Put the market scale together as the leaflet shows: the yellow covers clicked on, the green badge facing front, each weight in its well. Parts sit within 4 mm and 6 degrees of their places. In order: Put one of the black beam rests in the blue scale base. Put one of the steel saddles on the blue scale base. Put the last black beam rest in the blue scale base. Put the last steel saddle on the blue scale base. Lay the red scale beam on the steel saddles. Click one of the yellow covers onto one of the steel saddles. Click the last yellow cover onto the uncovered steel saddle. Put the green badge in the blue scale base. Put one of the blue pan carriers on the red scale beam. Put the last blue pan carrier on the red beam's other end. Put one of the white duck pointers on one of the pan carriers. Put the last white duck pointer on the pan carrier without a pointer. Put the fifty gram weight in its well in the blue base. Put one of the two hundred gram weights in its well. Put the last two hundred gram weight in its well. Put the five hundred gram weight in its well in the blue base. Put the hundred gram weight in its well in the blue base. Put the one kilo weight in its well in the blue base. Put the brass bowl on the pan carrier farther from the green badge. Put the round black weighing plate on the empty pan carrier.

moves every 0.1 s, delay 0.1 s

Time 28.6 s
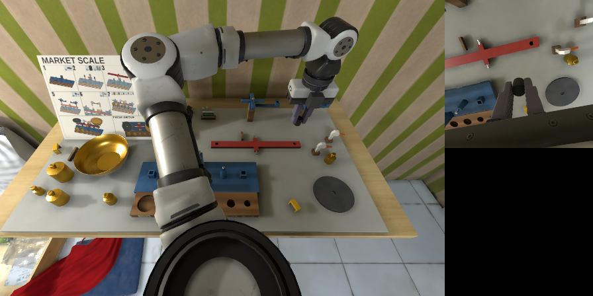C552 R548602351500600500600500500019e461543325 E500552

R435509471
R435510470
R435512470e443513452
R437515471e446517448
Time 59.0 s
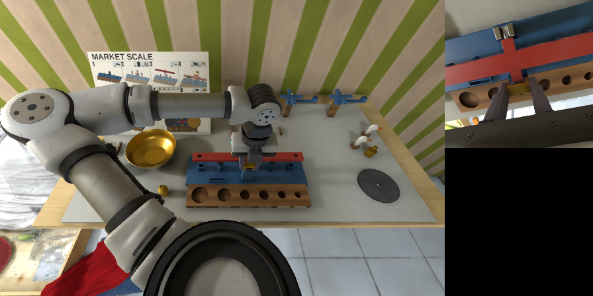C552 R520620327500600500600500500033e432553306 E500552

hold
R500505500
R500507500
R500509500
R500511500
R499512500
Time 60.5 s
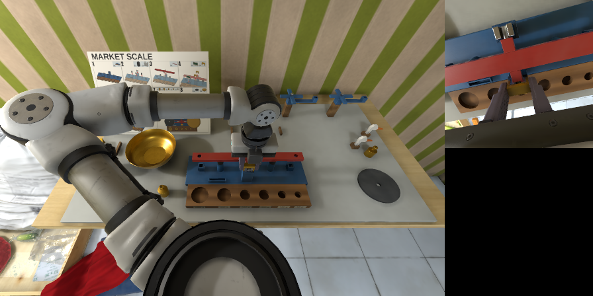C552 R520620327501600500600499500033e432553305 E500552

hold
hold
hold
hold
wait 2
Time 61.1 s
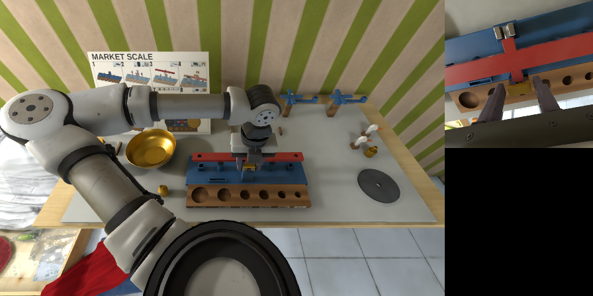C552 R520620327501600500600499500046e432553305 E500552

R500490500
R499480500500500500506
R490475503500501500500
R478479506500503500500
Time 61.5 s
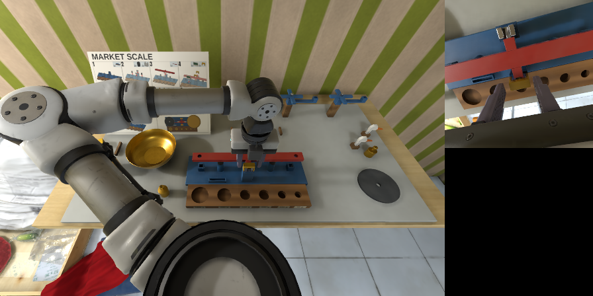C552 R519614327501600500600499499046e431551303 E500552

R461486512500505500500
R447494516500508500500e471517460
R438501518500511500500
R435505519500513500500
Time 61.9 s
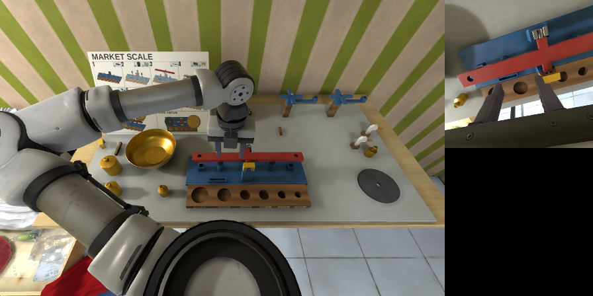C552 R500610333501600500599499489052e420556288 E500552

R435507518500514501500
R435507519500516501500
R435507519500517501500
R434507519500518501500
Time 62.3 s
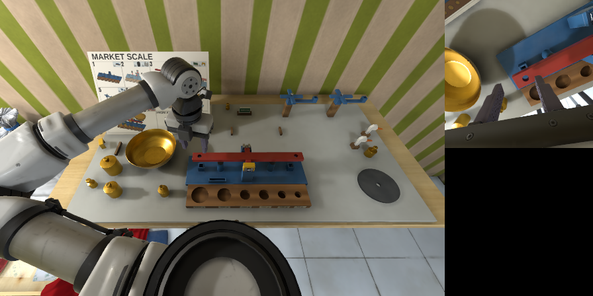C552 R474613340501600500595499468052e413563273 E500552

R434507519500518501500
R435507519500519501500
R435507519500519501500
R435507520501519501500
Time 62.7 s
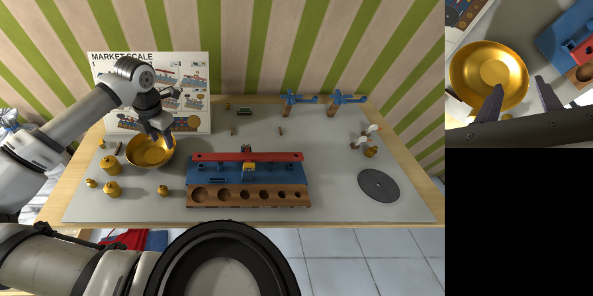C552 R444616349501600500582499442052e411568265 E500552

R435507520501519500500
R435507520500519500500
R435507520500517501500
R435507520500516501500
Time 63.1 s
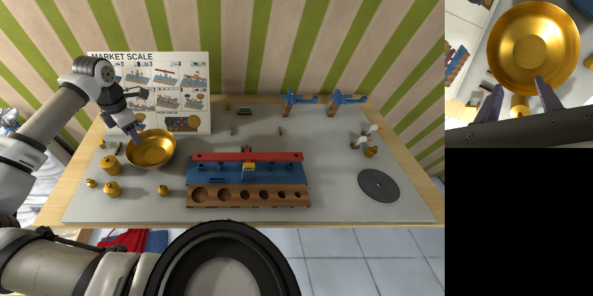C552 R422619355502600499567498426052e411570266 E500552

R435508520501515501500
R436510520501514501500
R440516519501511501500
R447521517500509501500
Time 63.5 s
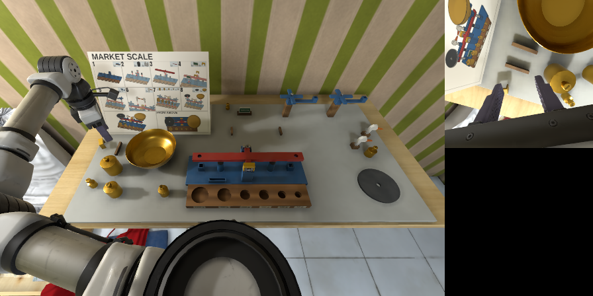C552 R396623363502600499552499414052e413571274 E500552

R463525512500506502500
R480525508501504502500
R492516505
R498507503
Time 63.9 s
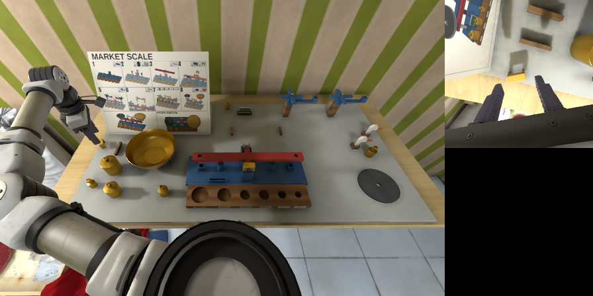C552 R385632366501600499546499411052e415575280 E500552

hold
hold
hold
R500509500
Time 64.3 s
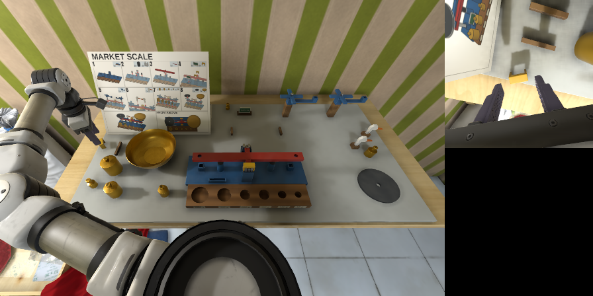C552 R385633366500600500546500411052e415575280 E500552

R500518501
R500524501
R500520501
R501513500
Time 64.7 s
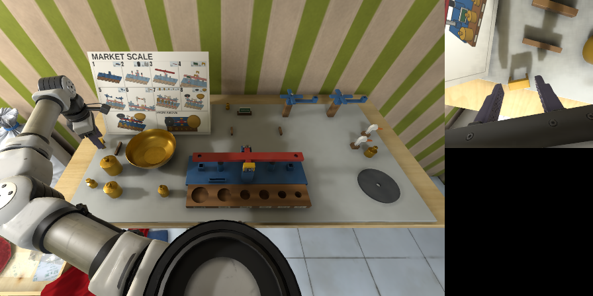C552 R386641366500600500546500411052e415579281 E500552

hold
hold
R500500500500500500460
R500500500499500500460
R500500500499500500460
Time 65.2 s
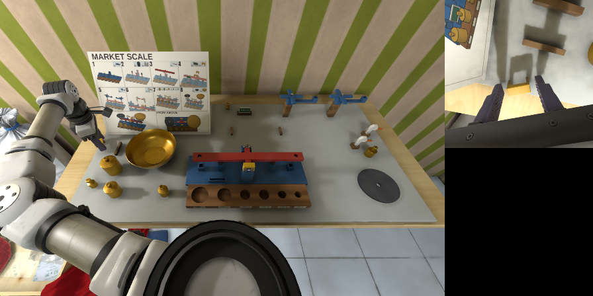C552 R386642366500600499546499411052e415580281 E500552

hold
hold
R499500500501500500460
hold
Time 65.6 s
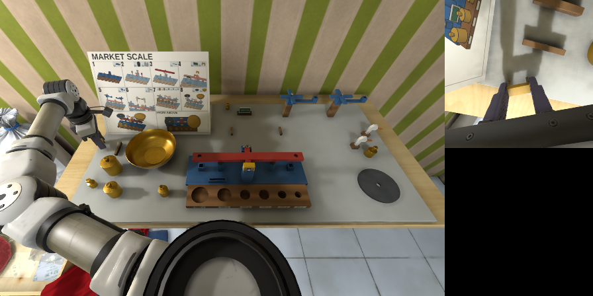C552 R386642366500600499546499411033e415580281 E500552

R500500500
hold
hold
hold
R501489500
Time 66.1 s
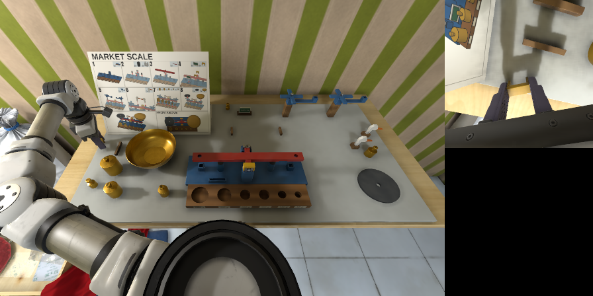C552 R386642366500600500546500411033e415580281 E500552

R504477499e498492500
R514466498e498487494
R526466496
R541466494
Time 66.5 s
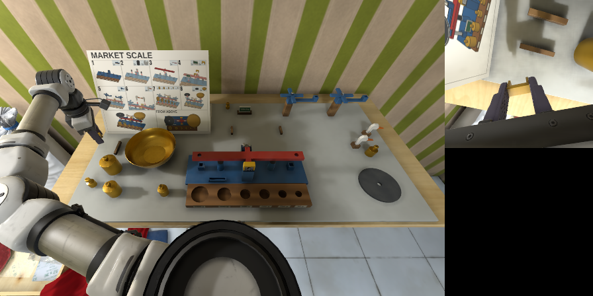C552 R391631366500600500546500411033e414576278 E500552

R553474491
R561478491
R564483491499500499500
R565487491499497499500
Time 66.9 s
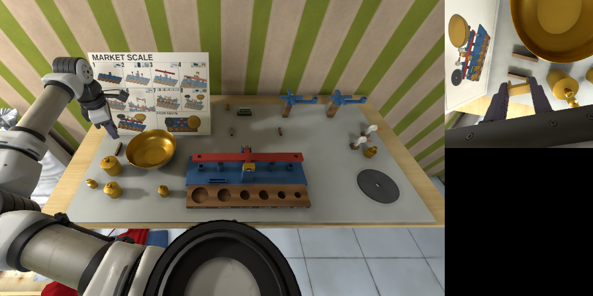C552 R413621362499600500546501411033e413572272 E500552

R567490491499494499500
R567492491500488499500
R567493490500484499500
R567493491500480499500e504497513
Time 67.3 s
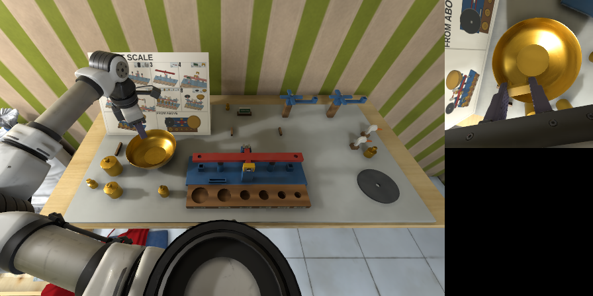C552 R443617358500600500561500421033e413569272 E500552

R567493491500477499500e505498517
R567494491500475499500e507495521
R567493491500474499500
R567494491499473499500
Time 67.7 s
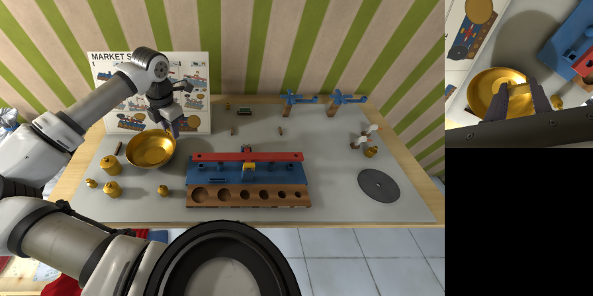C552 R466614355500600500582501443033e416566280 E500552

R567493491499472499500
R567493491500473499500
R566493491500475499500
R566494490500478499500
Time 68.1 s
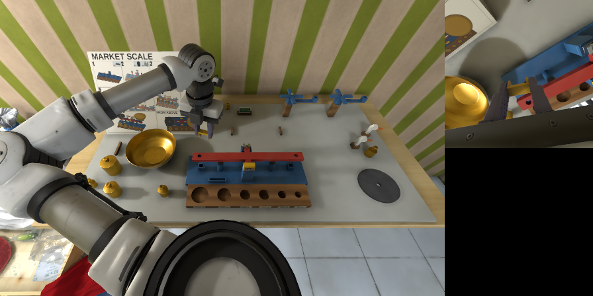C552 R496611350500600500598500480033e423559294 E500552

R565494491500480500500
R557497492500485500500e529489536
R547500493500489499500
R530508495500494499500
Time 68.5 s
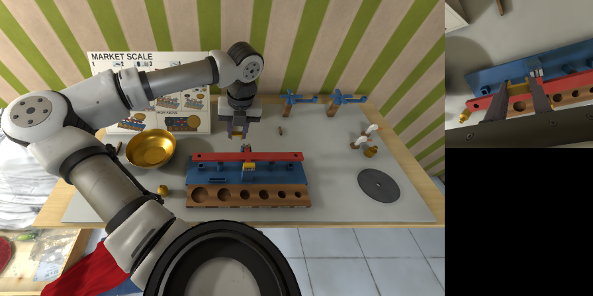C552 R516610347500600500600500498033e434554308 E500552

R516513498
R506511500500499500500
R501505500
hold
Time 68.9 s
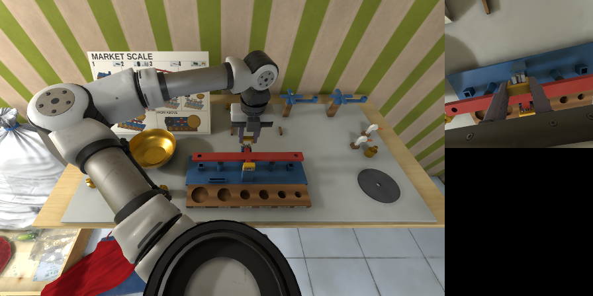C552 R520613347500600500600500501033e437555311 E500552

hold
hold
R500504500
R501507500
R501507500
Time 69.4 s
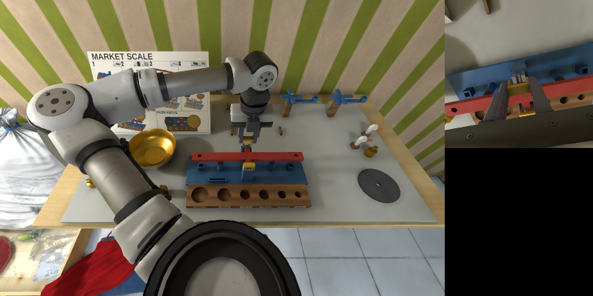C552 R520614347500600500600500501033e437555312 E500552

R500505500
R500504500
R500504500
R500506500
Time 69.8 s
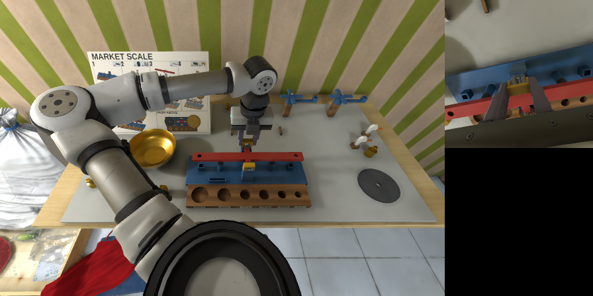C552 R521616347500600500600500501033e437556312 E500552

R500508500
R500509500
R500508500
R500505500
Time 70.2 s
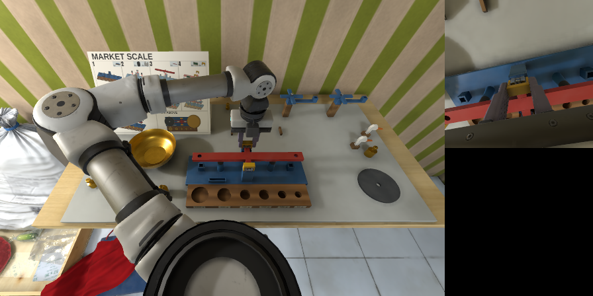C552 R520620347500600500600500501033e437558312 E500552

hold
hold
R500505500
R500508500
R500510500
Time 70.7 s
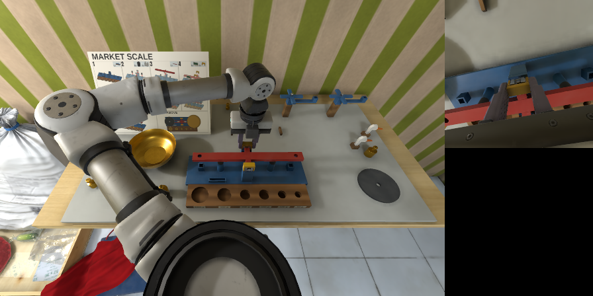C552 R521620347500600500600500501033e437558313 E500552

R500511500
R500512500
hold
R500508500
R500503500
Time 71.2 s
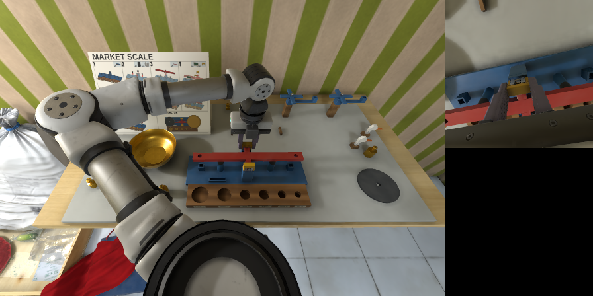C552 R521620347500600500600500501033e437558313 E500552

R500500500
R500498500
R500497500
hold
hold
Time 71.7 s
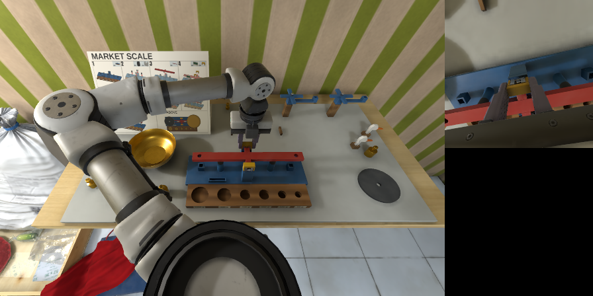C552 R520620346500600500600500501033e437558312 E500552

R500498500501500500513
R500499500
R500500500
hold
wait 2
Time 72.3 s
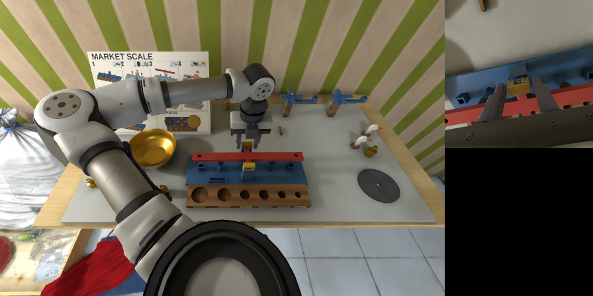C552 R521620347500600500600500501046e437558312 E500552

hold
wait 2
R500490500
R500480502500499500478
R501477510500495500500
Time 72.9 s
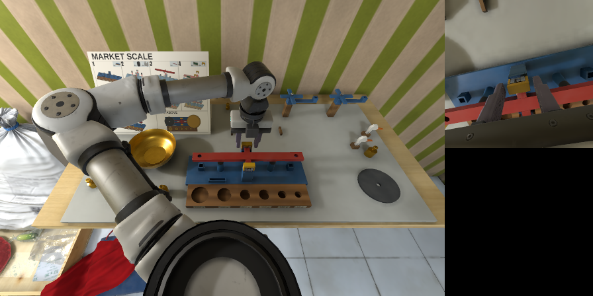C552 R521616347500600500600500501046e437556312 E500552

R501482522499489500500
R503491539499478500500
R504500553500469500500e521499519
R505506558501461500500e524504522
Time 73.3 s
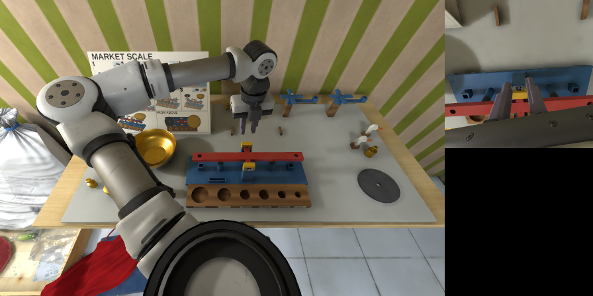C552 R521612361500600499596500528024e442553316 E500552

R504510558501456499500e526504522
R504511556501454499500e527503521
R504512555501454500500
R504513555501454500500
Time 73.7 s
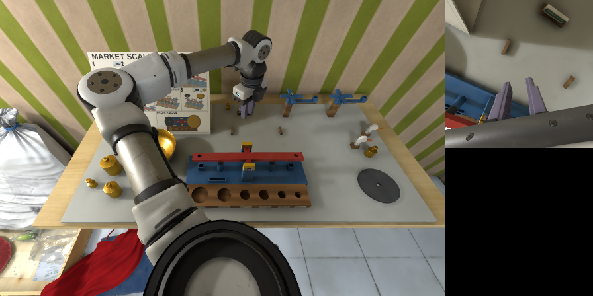C552 R523616383500600500562500578024e453555325 E500552

R504514557501455500500
R504517557501459500500
R504521553501466500500
R503524538501477500500
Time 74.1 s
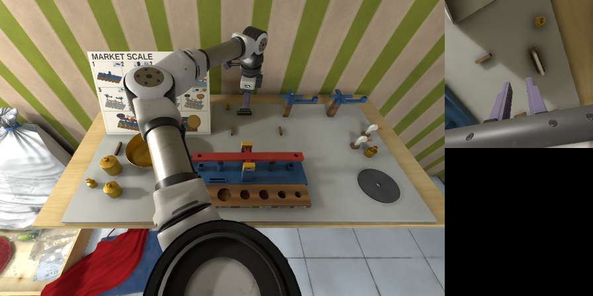C552 R525624407500600500506500600024e469560334 E500552

R502524522501487500500
R501516509
R500507503
R500501501
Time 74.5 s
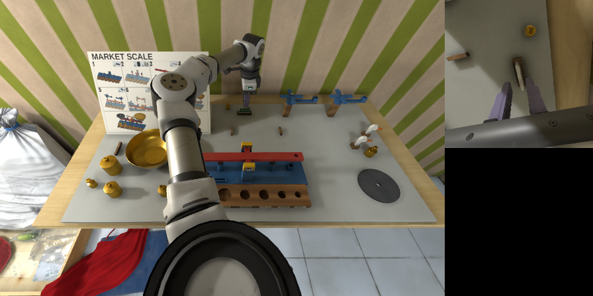C552 R525629411500600500499500600024e474564336 E500552

R500500500501500501500
hold
hold
hold
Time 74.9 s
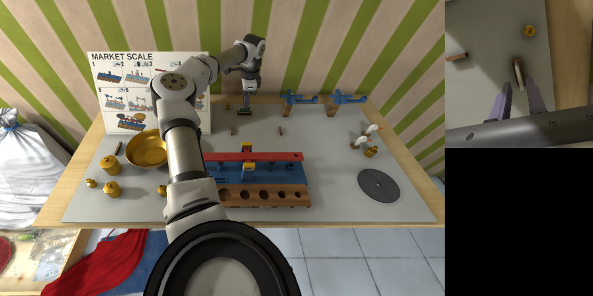C552 R525629411499600501499499600024e474563336 E500552

R500510501
R500519501
R500525501
R500522501
R500514500
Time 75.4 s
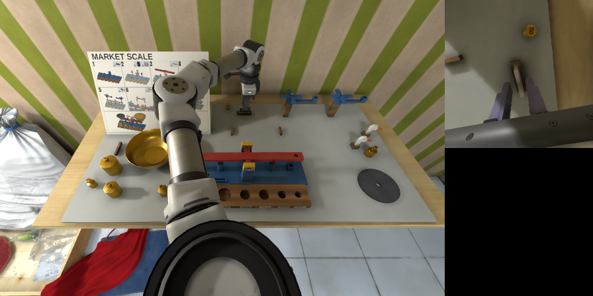C552 R525638411499600501499499600024e474568337 E500552

hold
hold
R500500500500500500476
hold
hold
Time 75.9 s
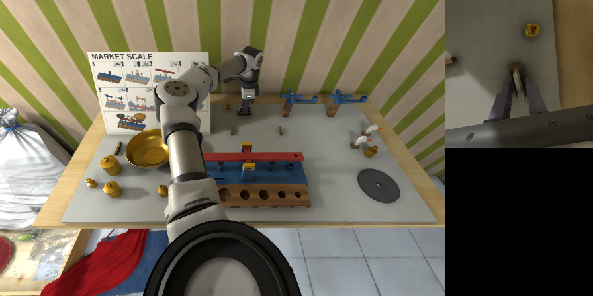C552 R525639411499600501499499600024e474568337 E500552

hold
hold
hold
hold
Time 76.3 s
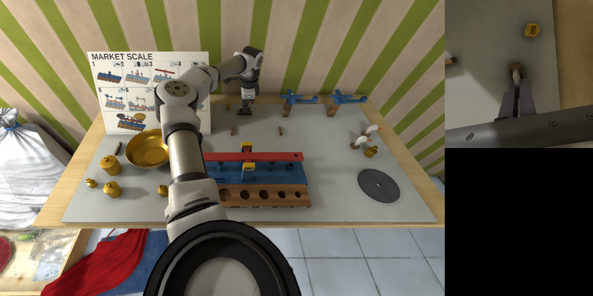C552 R525639411499600501499499600005e474568337 E500552

hold
R500490500
R500480498
R498477489
R496482475
R493489457
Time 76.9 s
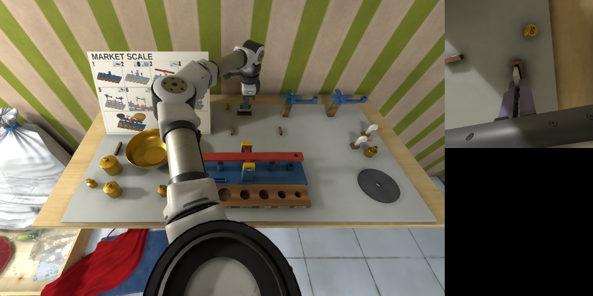C552 R525632409499600502499498600005e470563335 E500552

R491493443
R489496434e453486473
R490497434e458489473
R492497445
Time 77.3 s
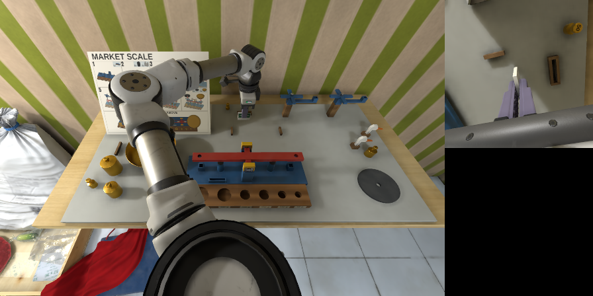C552 R521629386499600502499498600005e452557324 E500552

R494498459
R497500477
hold
hold
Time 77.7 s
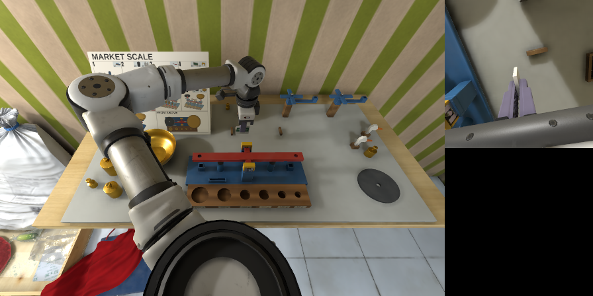C552 R519629372499600502499498600005e446555320 E500552

hold
B500498500
B502493500
B504486500
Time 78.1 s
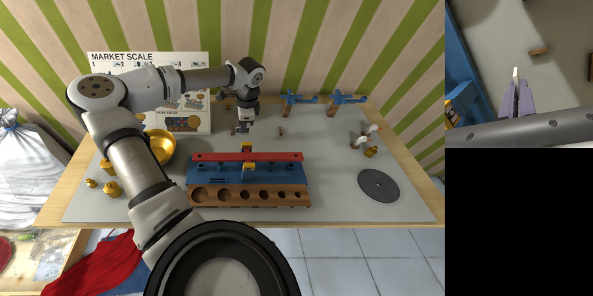C552 R519629372500600501499499600005e447555320 E500552

B506479500
B507473500
B508467500
B509462500
